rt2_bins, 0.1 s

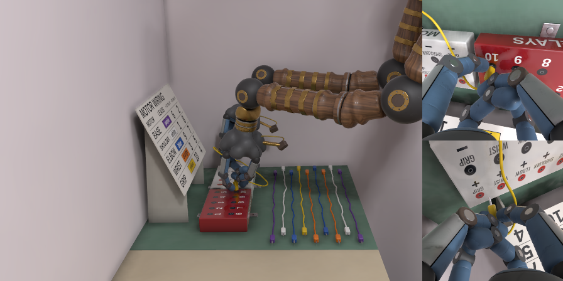R 728 -300 90, 47 30 -83, 70 44 56, 0, tips 0 17 151, 10 12 175, 0 -24 111, -14 -4 180. L 670 -61 67, 19 -18 -97, -69 68 -26, 0, tips 0 -17 151, 20 -1 179, 0 24 111, -20 0 178. Base. Camera 522 1474 600, 14 -96 -25, -99 -12 -6

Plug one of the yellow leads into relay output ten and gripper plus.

0 128 128 128 128 128 128 255 128 128 128 128 128 128 128 128 128 128 128 128 128 128 128 128 128 128 254 128 128 128 128 128 128 128 128 128 128 128 128 128 128 128
